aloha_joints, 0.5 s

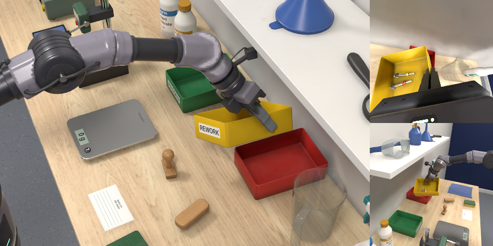R joints -43 67 43 -40 47 -17, 649 475 189, 58 14 -80, 75 -47 47, 3. Torso joints 272. Camera 866 -547 1231, -28 65 -71, 93 36 -3
[-0.755, 1.174, 0.750, -0.699, 0.816, -0.289, 0.03, 0.272]

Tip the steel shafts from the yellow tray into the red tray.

[-0.749, 1.208, 0.668, -0.829, 0.888, -0.386, 0.00, 0.272]
